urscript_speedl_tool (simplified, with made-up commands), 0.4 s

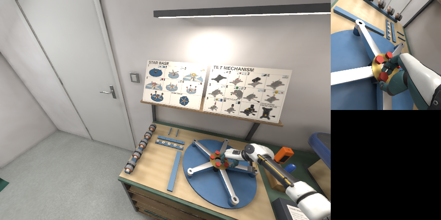R 386 702 398, 1 100 0, -76 0 65, 24, tips 15 27 124, 24 67 124, 5 66 124, -10 43 56, -22 42 51. Base. Head -13 35. Camera 817, 0 58 82, 100 0 0

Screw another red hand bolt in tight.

speedl(in_tool([-0.002, 0.004, 0.001, 0.00, 0.00, -1.32]), a=5)
rq_move(249)
set_thumb([0.017, 0.121, -0.071])
set_index([-0.010, -0.056, -0.023])
set_middle([-0.002, -0.059, -0.028])
set_ring([0.000, -0.005, 0.012])
set_little([0.002, -0.003, 0.011])
set_base([0.000, 0.000, 0.000])
set_head([0.00, 0.00])
